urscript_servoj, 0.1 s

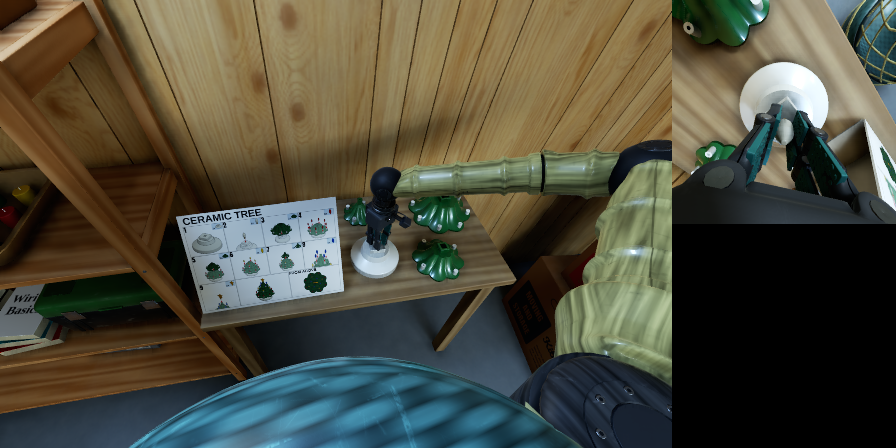R joints 83 63 72 113 77 69 29, 631 -333 100, 0 1 -100, -40 92 0, 18. Torso joints 743. Base. Head -19 49. Camera 124 -25 848, 62 -21 -76, -32 -95 0
servoj([1.4490, 1.1023, 1.2611, 1.9778, 1.3438, 1.2049, 0.5110])
rq_move(214)
set_torso([0.743])
set_base([0.000, 0.000, 0.0000])
set_head([-0.3277, 0.8605])

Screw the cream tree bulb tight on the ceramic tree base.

servoj([1.4374, 1.1050, 1.2756, 1.9815, 1.3364, 1.2125, 0.9314])
rq_move(224)
set_base([0.000, 0.000, 0.0003])
set_head([-0.3249, 0.8599])
